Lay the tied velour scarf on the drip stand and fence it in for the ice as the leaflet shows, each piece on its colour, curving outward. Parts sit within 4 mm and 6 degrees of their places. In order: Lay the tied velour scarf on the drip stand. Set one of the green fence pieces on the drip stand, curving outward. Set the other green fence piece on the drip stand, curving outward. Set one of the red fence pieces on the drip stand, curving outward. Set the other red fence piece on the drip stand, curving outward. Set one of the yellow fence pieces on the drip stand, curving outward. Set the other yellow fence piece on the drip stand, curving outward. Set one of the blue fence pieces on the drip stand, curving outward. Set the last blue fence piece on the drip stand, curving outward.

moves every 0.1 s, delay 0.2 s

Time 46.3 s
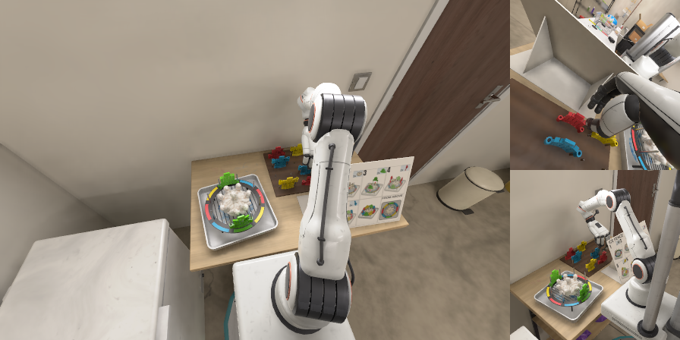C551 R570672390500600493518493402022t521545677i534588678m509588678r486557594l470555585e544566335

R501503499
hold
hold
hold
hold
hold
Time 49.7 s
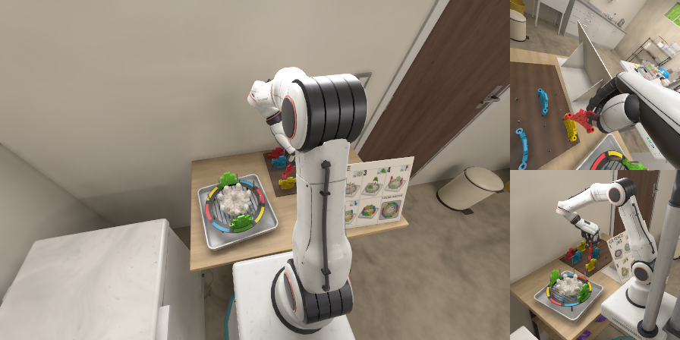C551 R531649380506600498592493460002t521554677i534578678m509577679r486559580l469559572e522541302

R455493471499465500500
R460496472500469501500
R469500476500475501500
R480503482499483501500
R490503490499491501500
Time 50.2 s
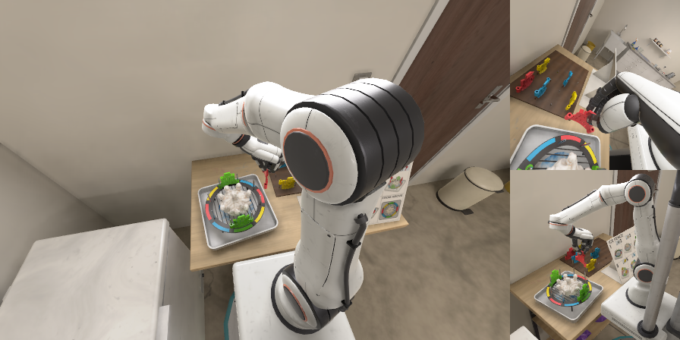C551 R509646367508600503598492518002t521554677i534578678m509577679r485560580l469559572e524534280

R496502496
hold
R501500500499500501500
R501499500
hold
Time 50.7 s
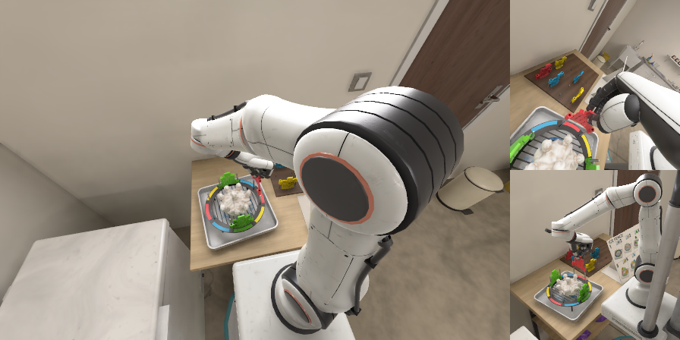C551 R505648363507600503595492530002t521554677i534578678m509577679r485560580l469559572e525534278

hold
hold
R502500500
R502500501
hold
R501499500501500500500
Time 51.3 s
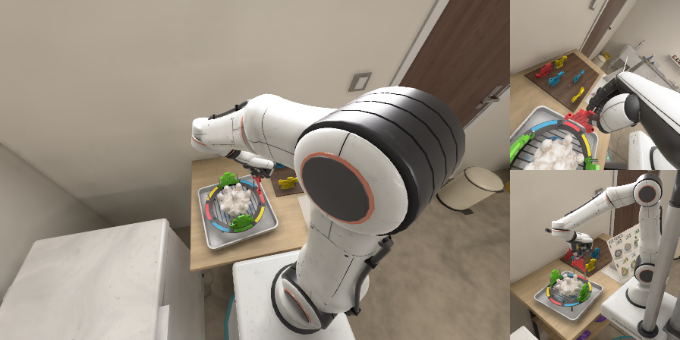C551 R505648364507600502595493530002t521554677i534578678m509577679r485560580l469559572e525534278

hold
hold
R501501499499499500500
R501502499498497500500
R501502499498496499500
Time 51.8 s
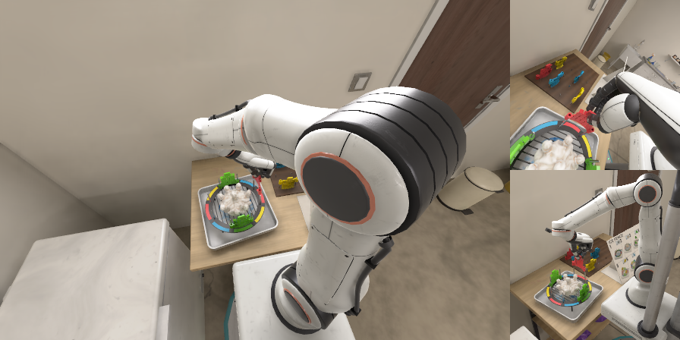C551 R505648364507600502595493530002t521554677i534578678m509577679r485560580l469559572e525534277

R501502499499496499500
R501503499
R501504500
R501506500
R501508499
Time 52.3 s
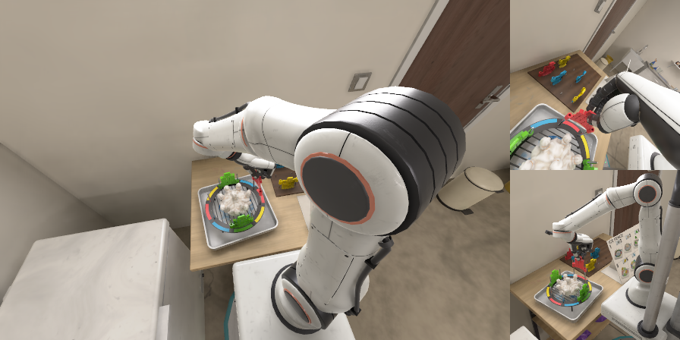C551 R505650364508600501593492535002t521554677i534578678m509577679r485560580l469559572e525534278

R501513499
R500519500
R500523500
R501525499
R501525499
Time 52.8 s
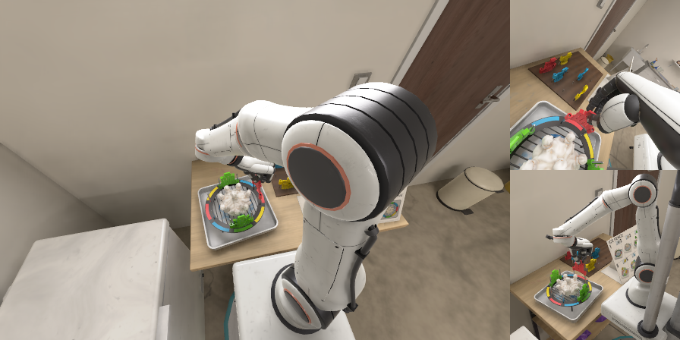C551 R505659364508600501593492535002t521554677i534578678m509577679r485560580l469559572e521535282

R501523500
R501516500
R501508499
R501502499500500501500
hold
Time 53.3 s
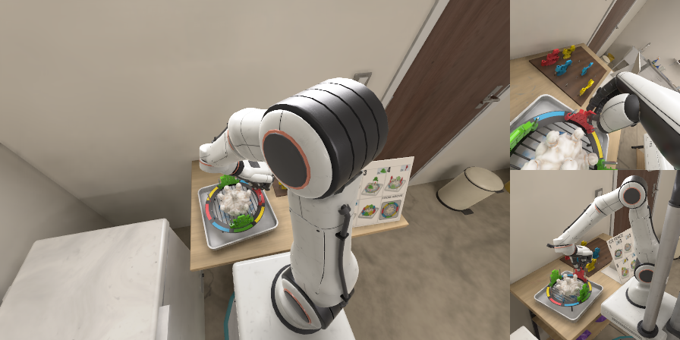C551 R505669363508600501593492535002t521554677i534578678m509577679r485560580l469559572e517537288

hold
Rt501508498i499496499m499495498
Rt500499500i500499500m500499500
Ri500501500m500501500
Rt500499500i500502500m500502500
R501499500t500499500i500503500m500503500
R501497500t500498500i500503500m500503500
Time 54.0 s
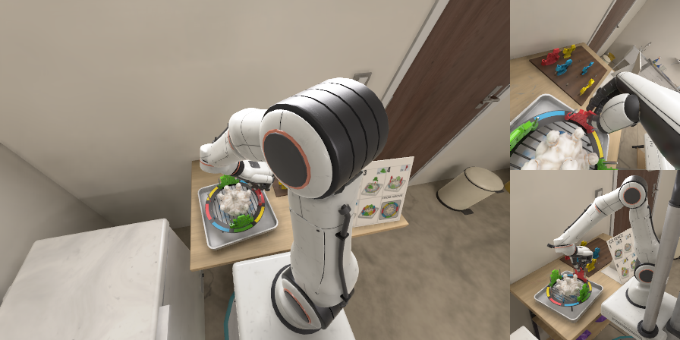C551 R505669363508600501593493535005t521552677i534579678m509579679r485560580l469559572e517537288

R501491500t500492499i500508499m500509499r500499502l501498504
R500485499t500494500i499507500r500497509l500498505
R501479499r500498508l501498508
R501477500t500499500m500501500r500499505l501498506
R503483506499497500500r500500503l500500504
